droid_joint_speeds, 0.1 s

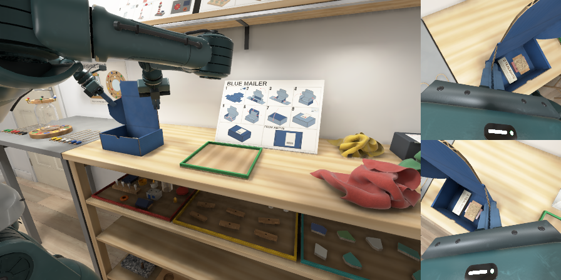R joints 79 38 -84 107 62 -61 33, 526 -54 184, 46 37 -81, 64 -77 2, 2. L joints 96 59 -104 110 78 -45 16, 527 191 182, 47 -36 -80, -64 -77 -2, 2. Torso joints 435. Base. Camera -132 -590 321, 86 39 -34, 40 -91 -3

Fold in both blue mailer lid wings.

[-0.03, -0.42, -0.13, 0.26, -0.98, -0.86, 1.85, 1.00, -0.60, -0.21, 0.62, 0.54, -1.51, -0.97, 2.27, 1.00, -0.004, 0.000, 0.000, 0.00]
